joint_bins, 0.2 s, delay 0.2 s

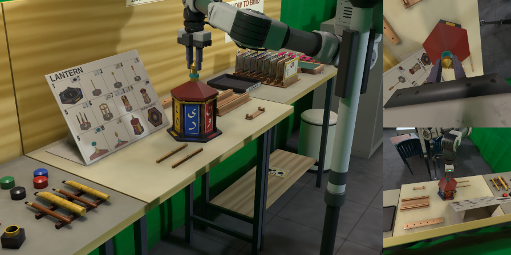R joints -85 106 84 98 -107 -94 -120, 661 283 245, 0 -1 -100, -96 -27 1, 27. Torso joints 674. Base. Camera -686 1158 677, 78 -50 -38, -54 -84 0

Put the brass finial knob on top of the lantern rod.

129 121 123 128 132 122 211 0 128 128 128 128
